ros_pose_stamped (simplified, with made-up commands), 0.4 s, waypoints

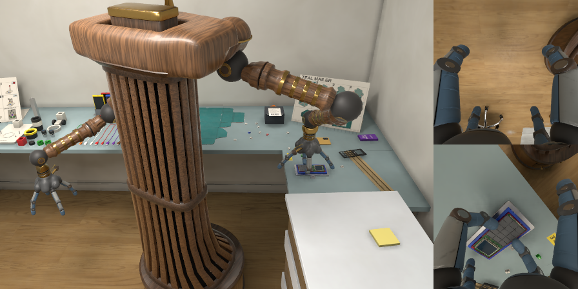R 423 -464 800, 0 0 -100, 87 48 0, 47, tips 0 -34 164, 132 0 168, 0 33 163, -133 0 168. L -334 622 662, 0 0 -100, 96 -27 0, 195, tips 0 110 179, 110 0 179, 0 -110 179, -110 0 179. Base. Camera -1053 -930 1866, 70 48 -52, 54 -84 -4
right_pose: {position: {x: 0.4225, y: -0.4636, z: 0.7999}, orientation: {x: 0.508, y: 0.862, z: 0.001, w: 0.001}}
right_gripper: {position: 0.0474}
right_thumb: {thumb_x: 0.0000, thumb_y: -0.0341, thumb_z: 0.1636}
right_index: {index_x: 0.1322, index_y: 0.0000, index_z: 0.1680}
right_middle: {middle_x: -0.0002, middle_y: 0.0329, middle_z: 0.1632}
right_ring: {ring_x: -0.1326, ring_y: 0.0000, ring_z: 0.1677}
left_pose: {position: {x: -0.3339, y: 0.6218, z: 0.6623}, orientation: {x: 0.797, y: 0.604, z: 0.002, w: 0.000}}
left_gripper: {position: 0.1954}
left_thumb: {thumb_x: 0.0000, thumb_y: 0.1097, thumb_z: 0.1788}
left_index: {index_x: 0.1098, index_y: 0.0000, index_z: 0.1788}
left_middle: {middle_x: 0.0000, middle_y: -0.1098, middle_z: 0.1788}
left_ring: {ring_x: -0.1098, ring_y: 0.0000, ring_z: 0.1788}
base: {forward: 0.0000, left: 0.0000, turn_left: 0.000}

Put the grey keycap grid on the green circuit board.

right_pose: {position: {x: 0.4235, y: -0.4596, z: 0.7993}, orientation: {x: 0.508, y: 0.862, z: 0.001, w: 0.001}}
right_gripper: {position: 0.0322}
right_thumb: {thumb_x: 0.0000, thumb_y: -0.0327, thumb_z: 0.1631}
right_index: {index_x: 0.1312, index_y: 0.0000, index_z: 0.1690}
right_middle: {middle_x: -0.0002, middle_y: 0.0289, middle_z: 0.1602}
right_ring: {ring_x: -0.1323, ring_y: 0.0000, ring_z: 0.1679}
left_pose: {position: {x: -0.3338, y: 0.6216, z: 0.6624}, orientation: {x: 0.797, y: 0.604, z: 0.001, w: 0.000}}
